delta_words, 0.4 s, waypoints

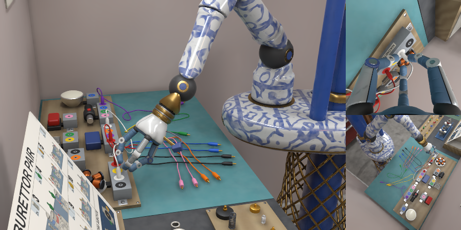R -118 576 976, -59 73 -35, -64 -68 -35, 24, tips 0 -20 147, 17 10 146, -18 10 147. Base. Camera 1476, 0 41 91, 100 -1 0

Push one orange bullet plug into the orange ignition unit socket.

R right 16 up 32 away 10 close 1t500500500i500500500m501499500 B500500500
